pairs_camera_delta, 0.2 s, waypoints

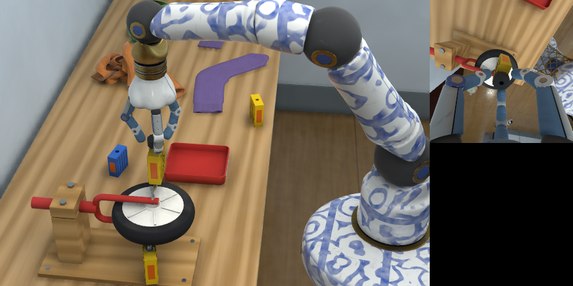R -117 -9 1398, 0 81 59, 96 17 -24, 41, tips 0 -28 146, 25 14 147, -24 14 147. Base. Camera 1091, 0 -81 -58

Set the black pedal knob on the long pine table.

position x=+1 y=+0 z=+0 rotation rx=+0.1 ry=-0.1 rz=-0.1 grip=-7 thumb thumb_x=+0 thumb_y=+5 thumb_z=+0 index index_x=-5 index_y=-3 index_z=+0 middle middle_x=+5 middle_y=-3 middle_z=+0 | base forward=+0 left=+0 turn_left=+0.0
